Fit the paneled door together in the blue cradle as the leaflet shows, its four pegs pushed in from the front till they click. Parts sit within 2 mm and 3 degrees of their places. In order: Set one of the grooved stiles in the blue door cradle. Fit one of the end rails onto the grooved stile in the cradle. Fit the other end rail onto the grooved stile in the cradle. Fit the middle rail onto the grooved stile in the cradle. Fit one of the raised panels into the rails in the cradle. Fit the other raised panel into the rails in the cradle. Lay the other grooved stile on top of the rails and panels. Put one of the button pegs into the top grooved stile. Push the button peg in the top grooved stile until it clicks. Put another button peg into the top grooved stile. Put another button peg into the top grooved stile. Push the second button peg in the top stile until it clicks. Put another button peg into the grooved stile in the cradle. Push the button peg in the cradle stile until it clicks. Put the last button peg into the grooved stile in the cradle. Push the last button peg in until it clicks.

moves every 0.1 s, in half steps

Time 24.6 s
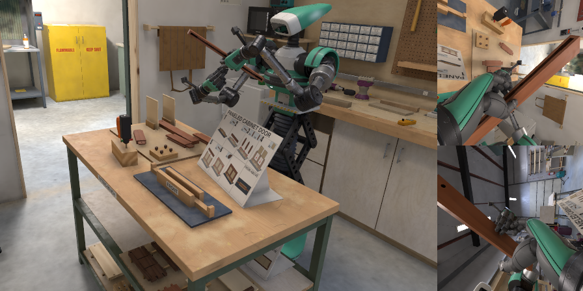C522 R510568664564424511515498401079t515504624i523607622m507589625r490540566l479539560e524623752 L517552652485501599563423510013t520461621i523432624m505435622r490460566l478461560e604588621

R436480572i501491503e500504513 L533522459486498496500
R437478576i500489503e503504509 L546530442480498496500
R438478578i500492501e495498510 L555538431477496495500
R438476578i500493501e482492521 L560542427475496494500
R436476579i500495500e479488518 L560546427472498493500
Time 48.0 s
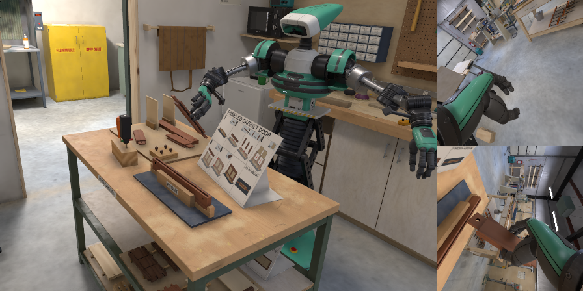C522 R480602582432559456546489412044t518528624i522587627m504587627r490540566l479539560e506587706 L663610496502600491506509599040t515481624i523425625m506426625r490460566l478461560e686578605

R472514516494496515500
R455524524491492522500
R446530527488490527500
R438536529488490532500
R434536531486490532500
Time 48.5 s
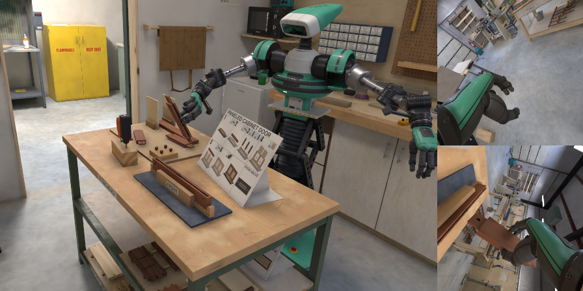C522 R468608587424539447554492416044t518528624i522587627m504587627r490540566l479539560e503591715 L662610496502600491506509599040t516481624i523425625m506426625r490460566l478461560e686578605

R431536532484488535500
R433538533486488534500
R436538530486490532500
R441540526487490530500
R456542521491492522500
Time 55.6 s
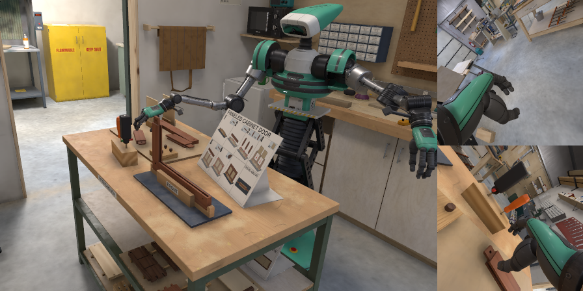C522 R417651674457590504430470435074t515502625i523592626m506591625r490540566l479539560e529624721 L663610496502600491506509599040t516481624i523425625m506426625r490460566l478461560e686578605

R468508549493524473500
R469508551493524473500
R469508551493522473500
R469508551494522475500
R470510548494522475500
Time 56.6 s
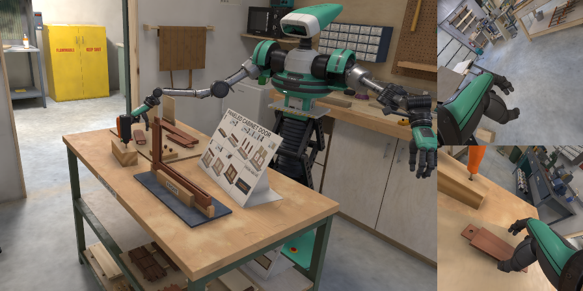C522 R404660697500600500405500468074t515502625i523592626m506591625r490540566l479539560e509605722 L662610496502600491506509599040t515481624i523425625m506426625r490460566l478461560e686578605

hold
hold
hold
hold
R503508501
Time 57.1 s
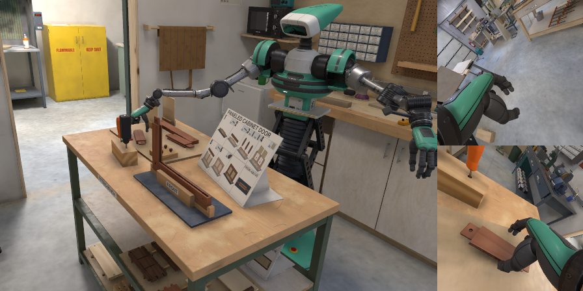C522 R404661697500600500405500469074t515502625i523592626m506591625r490540566l479539560e509605722 L662610496502600491506509599040t515481624i523425625m506426625r490460566l478461560e686578605

R503518501
R503526501
R504528501
R504526501
R504520501
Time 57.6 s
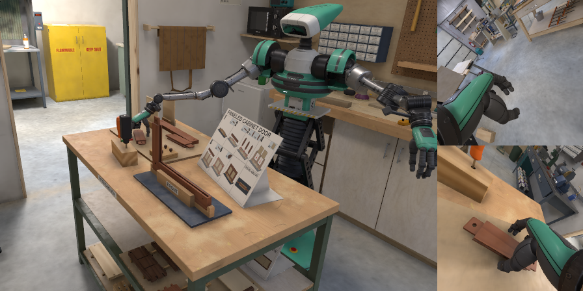C522 R405668697500600500405500469074t515502625i523592626m506591625r490540566l479539560e509605722 L662610496502600491506509599040t515481624i523425625m506426625r490460566l478461560e686578605

R501510502
hold
hold
hold
R500498500t502513500i498485500m498487500
Rt503528500i499487501m497490502
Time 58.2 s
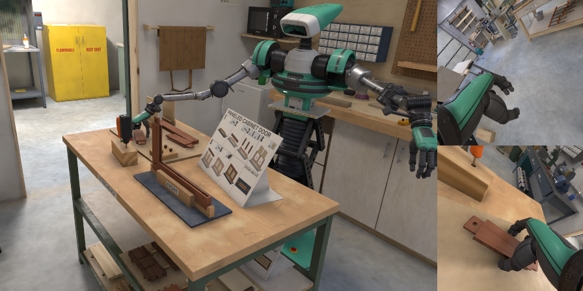C522 R405669697500600500405500469060t516509625i522584626m505585626r490540566l479539560e509605723 L662610496502600491506509599040t515481624i523425625m506426625r490460566l478461560e686578605

Rt503532498i500483499m498484497
Rt504537491i501483498m500484496
Rt504538487i501483498m500484496
Rt503538485i501483497m500484495
Ri501483498
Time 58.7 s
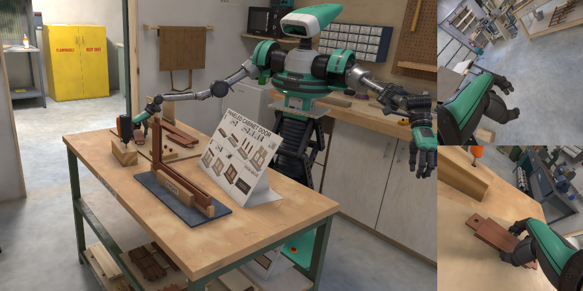C522 R405669697500600500405500469043t519523625i524581626m504581625r490540566l479539560e509605723 L662610496502600491506509599040t515481624i523425625m506426625r490460566l478461560e686578605

Rt502536486
Rt502535487i500481498m500482495
Ri499481497
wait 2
R500488500 L487492511502506499500
R502474499 L474484524502514499500
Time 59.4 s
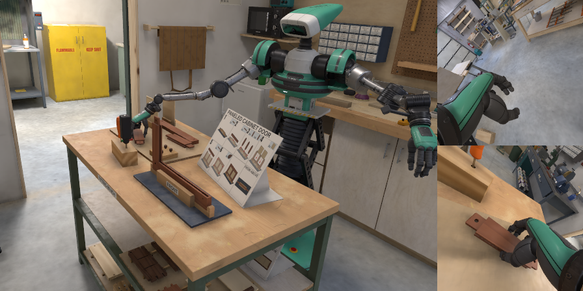C522 R405668697500600500405500469043t519524625i526582626m504581625r490540566l479539560e509605722 L660609498502600492509508599040t515481624i523425625m506426625r490460566l478461560e686578606

R505462496498502501500 L462474536503522501500
R510454492496502499500 L453468543504528501500
R523448480490500497500 L445466550506530500500
R537446466486500496500 L441464552506532500500
R552448453482502496500 L440462552506534500500
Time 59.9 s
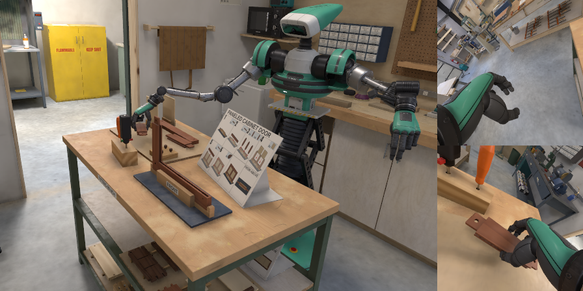C522 R410656693501600493405499469043t519524625i526582626m504581625r490540566l479539560e515612720 L648602509501600495532505595040t515481624i523425625m506426625r490460566l478461560e691577608

R560448442477502495500e547534465 L440462552506534500500
R567448437475502494500e547530463 L443464551506532500500
R569448436474502492500e542530486 L448466545507530502500
R569448435474502492500e534530512 L456472538505524503500
R569448435475502494500e529530524 L466478531503518501500
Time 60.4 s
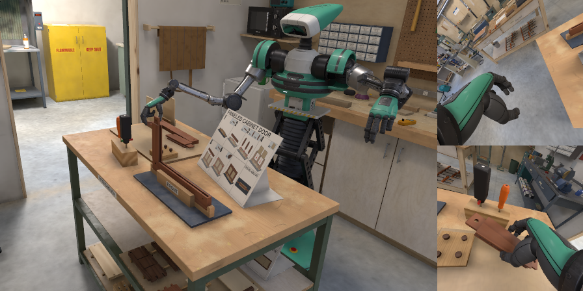C522 R430641674506595469404497472043t519524625i526582626m504581625r490540566l479539560e527621716 L633592522500600499558501582040t515481624i523425625m506426625r490460566l478461560e690576607

R569448435475502494500e525526530 L482488517502510499500
R568450433474502492500e518522534
R570448432472502493500e515518531 L500500500
R570450432472500493500e517516524
R570450432472500493500e517512513
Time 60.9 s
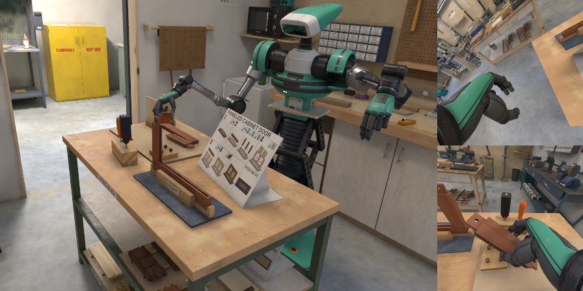C522 R449627655510585448403496475043t519524625i526582626m504581625r490540566l479539560e533627723 L631592524500600500560500580040t515481624i523425625m506426625r490460566l478461560e689576607

R569450435472502493500e515510512
R569448435473502494500e513508513
R571448434475502494500e511506509
R570450432475502494500e508504506
R568450433475500494500e504504505
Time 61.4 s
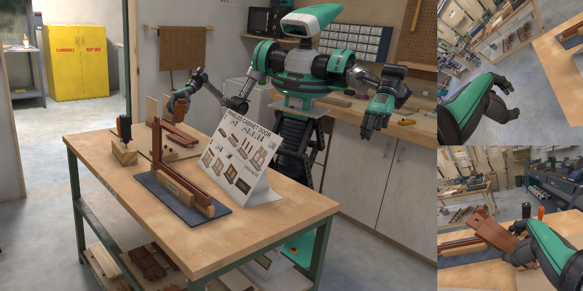C522 R468613637513570429403496478043t519524625i526582626m504581625r490540566l479539560e536629726 L631591524500600500560500580040t515481624i523425625m506426625r490460566l478461560e689576607

R569450435473500494500e503502501
R569450435473502494500e501502497
R571450434475502494500e509502484
R569450435475500494500e503498484
R571448434473500494500e494494489
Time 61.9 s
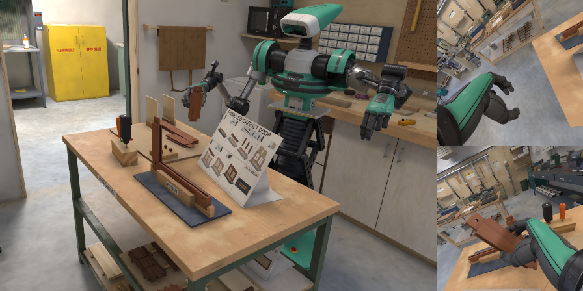C522 R486599618515550415402496480043t519524625i526582626m504581625r490540566l479539560e537629723 L631591524500600500560500580040t515481624i523425625m506426625r490460566l478461560e689576607

R571450434473502494500e493492485
R571452434475502494500e489490479
R571450434475502494500e494490470
R569452435475502494500e495488466
R570450432473500494500e492482463
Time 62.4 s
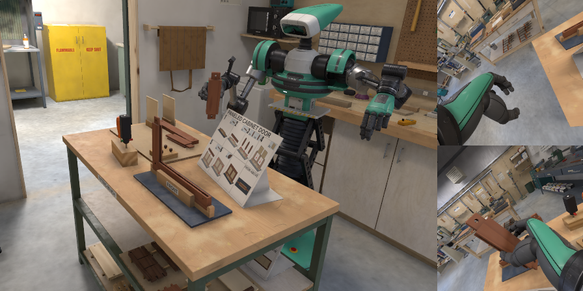C522 R503587602515531406401497483043t519524625i526582626m504581625r490540566l479539560e535626717 L631592524500600500560500580040t515481624i523425625m506426625r490460566l478461560e689576607

R570450432473500494500e487478460
R571450434475502494500e486474454
R567454437477502493500e488470451
R562456441477500495500e488468453
R552464453480500496500e493470460
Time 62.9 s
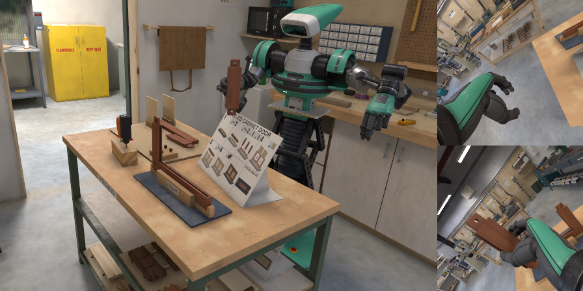C522 R521574584515508401401498485043t519524625i526582626m504581625r490540566l479539560e532619704 L631592524500600500560500580040t515481624i523425625m506426625r490460566l478461560e689576607

R539474466486500496500e496476470
R521484482492500496500e498486482
R507494496497500499500
hold
hold
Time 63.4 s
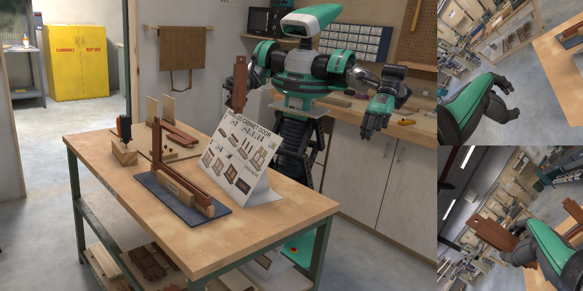C522 R527570579514501401401499486043t519524625i526582626m504581625r490540566l479539560e532616700 L631592524500600500560500580040t515481624i523425625m506426625r490460566l478461560e689576607

hold
hold
B500501500
B500504499
B499509497
B499514496
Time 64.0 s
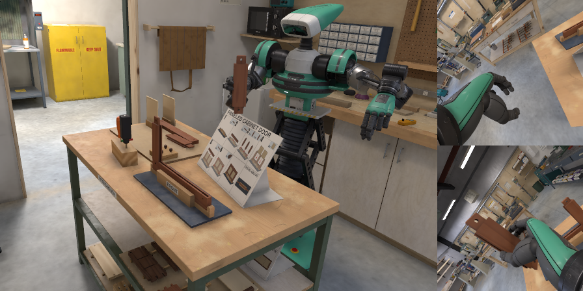C522 R527570579514500401401500486043t519524625i526582626m504581625r490540566l479539560e533616699 L631591523500600500560500580040t515481624i523425625m506426625r490460566l478461560e690576605

B499519495
B499523493
B498527491
B498531491
B497535490
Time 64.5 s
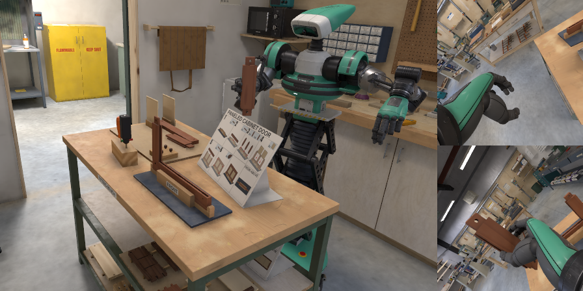C522 R536570573511501401401499489043t519524625i526582626m504581625r490540566l479539560e544616694 L639591514500600500563500578040t515481624i523425625m506426625r490460566l478461560e698576596

B497539488
B497542487
B498545487
B497547486
B497549485
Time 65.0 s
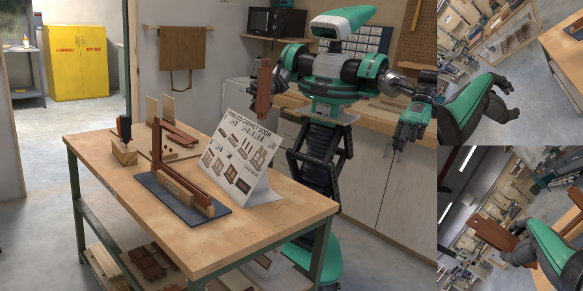C522 R549570563506501400400499494043t519524625i526582626m504581625r490540566l479539560e562616685 L649592500500600500567500575040t515481624i523425625m506426625r490460566l478461560e712576579

R500500500 B497551485
B497553484
B497554484
B497555484
B497555484
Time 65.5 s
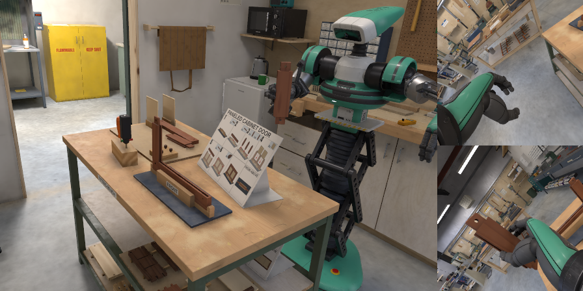C522 R563570552501501400400499499043t519524625i526582626m504581625r490540566l479539560e585616672 L659591483500600500570500571040t515481624i523425625m506426625r490460566l478461560e728576558

B497554483
B497554484
B497553485
B497551485
B497549485
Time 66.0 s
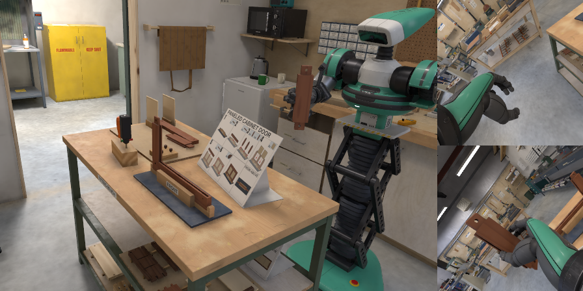C522 R578570539495501400400499505043t519524625i526582626m504581625r490540566l479539560e606616657 L669592465500600500575500567040t515481624i523425625m506426625r490460566l478461560e742576535

B497547486
B497544487
B497541488
B497538488
B498535489
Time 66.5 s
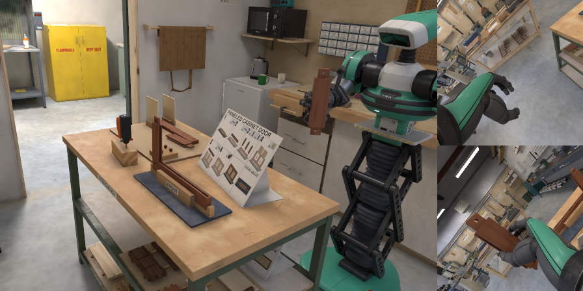C522 R589570528490501401401499510043t519524625i526582626m504581625r490540566l479539560e623616645 L677592449500600500578500563040t515481624i523425625m506426625r490460566l478461560e753576516

B498531491
B498526493
B499522494
B499518494
B499513496
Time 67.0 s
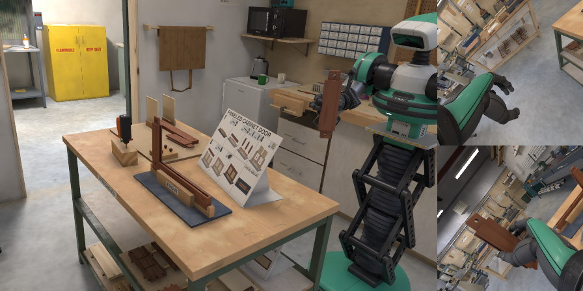C522 R595570521487501401401499513043t519524625i526582626m504581625r490540566l479539560e633616637 L681592439500600500580500560040t515481624i523425625m506426625r490460566l478461560e759576504

B499508497
hold
B500502497
B500505493
B500510487
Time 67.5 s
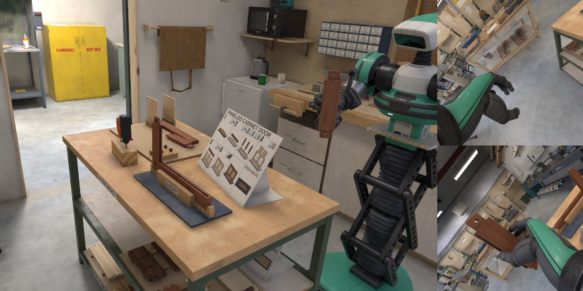C522 R595570522486500401401500514043t519524625i526582626m504581625r490540566l479539560e635616636 L680591439500600500580500560040t515481624i523425625m506426625r490460566l478461560e759576501

B500515481
B501519475
B501523469
B501526464
B501530459
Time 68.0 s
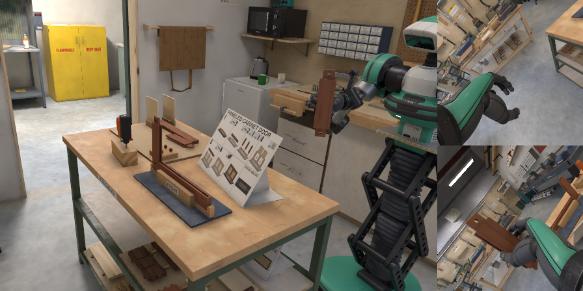C522 R592570525476501403403499524043t519524625i526582626m504581625r490540566l479539560e643616635 L668592434500600500586500551040t515481624i523425625m506426625r490460566l478461560e753576489

B501534454
B502537449
B502540444
B502543440
B502546437
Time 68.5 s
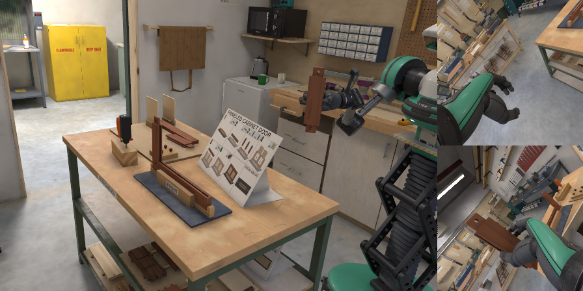C522 R587570533457501410410499543043t519524625i526582626m504581625r490540566l479539560e658616631 L643591429500600500594500533040t515481624i523425625m506426625r490460566l478461560e737576466

B503549434
B504551430
B504553427
B504554426
B504555424
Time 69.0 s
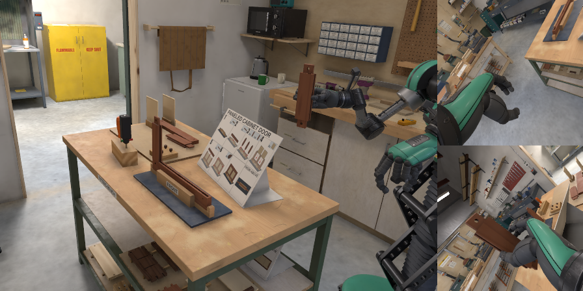C522 R582570546435501424424499565043t519524625i526582626m504581625r490540566l479539560e676616622 L610591430500600500600500508040t515481624i523425625m506426625r490460566l478461560e710576442

B504556422
B504557421
B504558421
B504558422
B504557422
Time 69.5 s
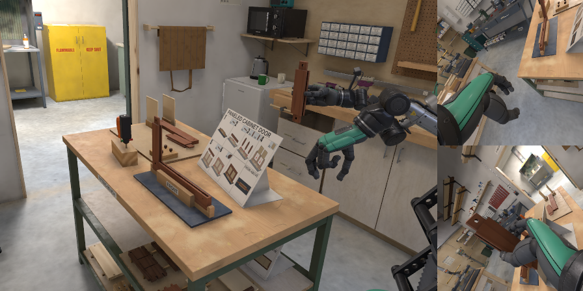C522 R581570562414501448448499586043t519524625i526582626m504581625r490540566l479539560e693616606 L571591444500600500597500476040t515481624i523425625m506426625r490460566l478461560e673576424

B504556423
B504555424
B504554425
B503552427
B503551431
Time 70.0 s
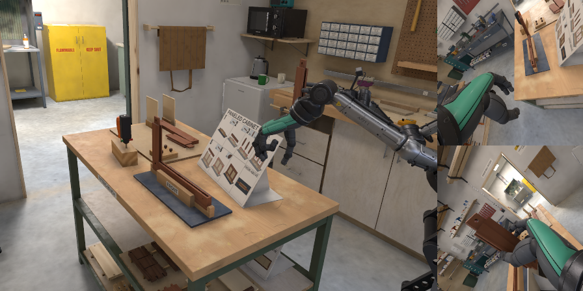C522 R584570575404501472472499596043t519524625i526582626m504581625r490540566l479539560e705616587 L544592463500600500588500452040t515481624i523425625m506426625r490460566l478461560e634576418

B503548434
B503546437
B502543441
B502540445
B502537449
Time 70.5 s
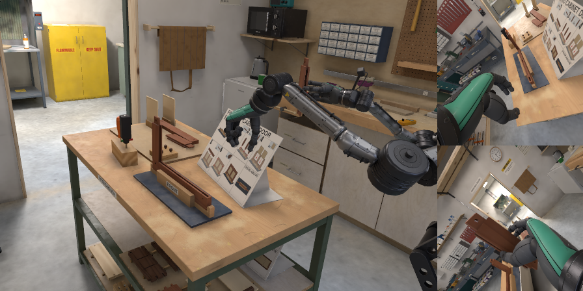C522 R589570585400501494494499600043t519524625i526582626m504581625r490540566l479539560e709616569 L525592486500600500574500433040t515481624i523425625m506426625r490460566l478461560e602576421

B501534454
B501530459
B501526464
B501522470
B500518475
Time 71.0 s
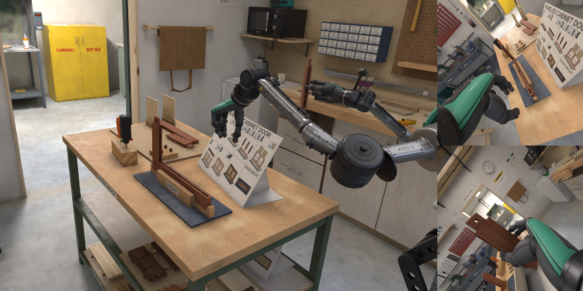C522 R594570591401501510510499599043t519524625i526582626m504581625r490540566l479539560e710616558 L515592503500600500563500422040t515481624i523425625m506426625r490460566l478461560e583576427

L503498501 B500514481
B500510487
B500505493
B500502497
B500503500
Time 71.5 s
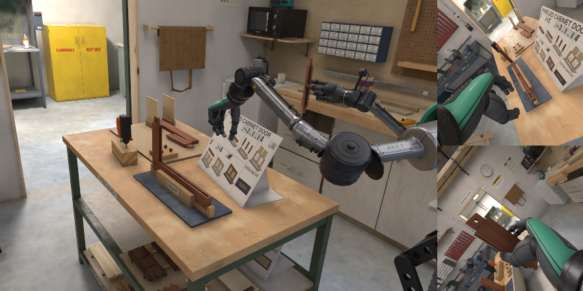C522 R595570593401501514514499599043t519524625i526582626m504581625r490540566l479539560e710616554 L513592507500600500560500420040t515481624i523425625m506426625r490460566l478461560e577576429

B500507501
B500512500
B500516500
B500520500
B500524500
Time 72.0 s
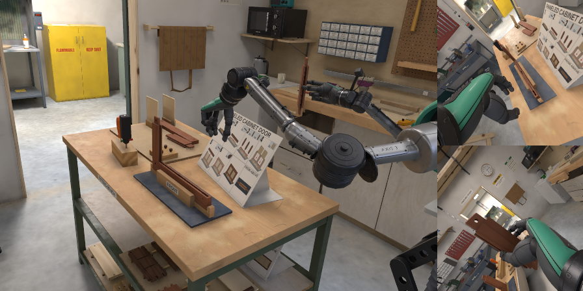C522 R589570588401501513513499599043t519524625i526582626m504581625r490540566l479539560e705616550 L507592502500600500560500420040t515481624i523425625m506426625r490460566l478461560e572576425

B500528500
B500532500
B500535500
B500538500
B500541500
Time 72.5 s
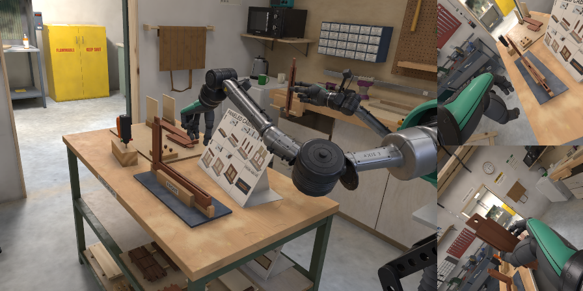C522 R574570577401501513513499599043t519524625i526582626m504581625r490540566l479539560e691616540 L492591491500600500560500420040t515481624i523425625m506426625r490460566l478461560e558576414

B500544500
B500547500
B500549500
B500551500
B500553500
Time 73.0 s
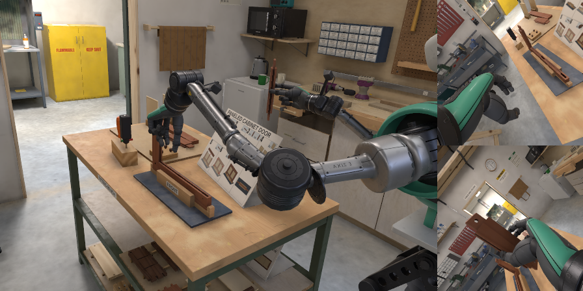C522 R553570561401501513513499599043t519524625i526582626m504581625r490540566l479539560e670616524 L471591476500600500560500420040t515481624i523425625m506426625r490460566l478461560e537576399

B500555500
B500556500
B500557500
B500558500
B500558500
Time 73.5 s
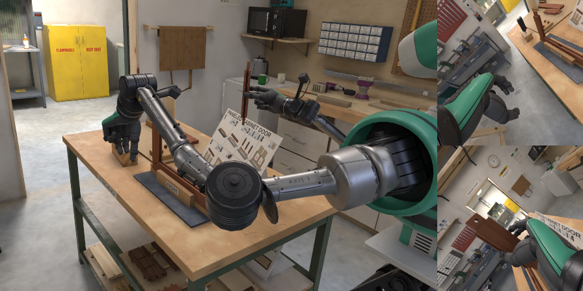C522 R531570545401501513513499599043t519524625i526582626m504581625r490540566l479539560e646616506 L449592459500600500560500420040t515481624i523425625m506426625r490460566l478461560e513576381

B500558500
B500558500
B500557500
B500556500
B500555500
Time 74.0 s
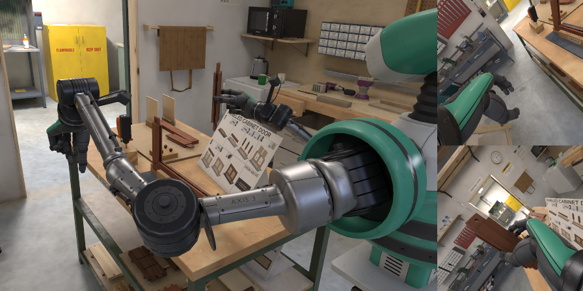C522 R504570524401501513513499599043t519524625i526582626m504581625r490540566l479539560e621616488 L422592439500600500560500420040t515481624i523425625m506426625r490460566l478461560e488576362

B500554499
B500553500
B500551500
B500548500
B500545500
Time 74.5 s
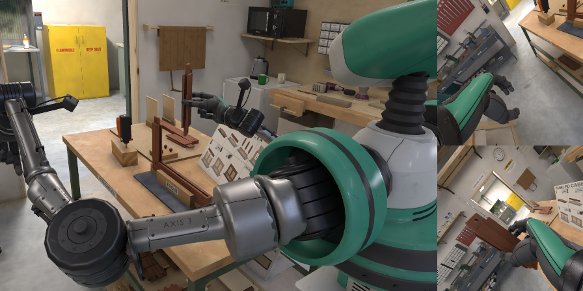C522 R482570508401501514514499599043t519524625i526582626m504581625r490540566l479539560e599616471 L400592422500600500560500420040t515481624i523425625m506426625r490460566l478461560e466576346

B500542500
B500539500
B500536500
B500533500
B500529500
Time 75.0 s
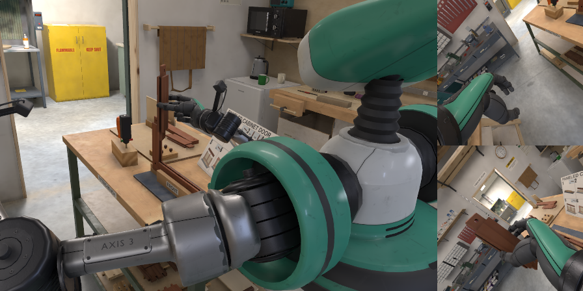C522 R466570496401501514514499599043t519524625i526582626m504581625r490540566l479539560e583616458 L384592410500600500560500420040t515481624i523425625m506426625r490460566l478461560e449576333

B500526500
B500522500
B500518500
B500513500
B500509500
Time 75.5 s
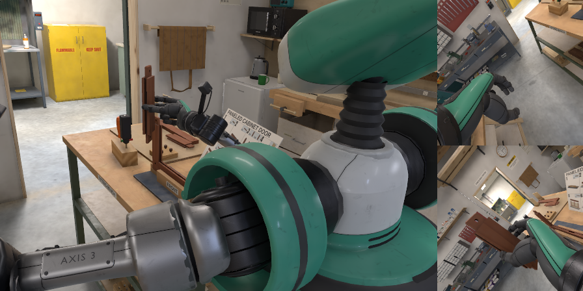C522 R458570490401501514514499599043t519524625i526582626m504581625r490540566l479539560e574616452 L376592404500600500560500420040t515481624i523425625m506426625r490460566l478461560e440576327

B500505500
B500503499
B500503495
B500507489
B501512483
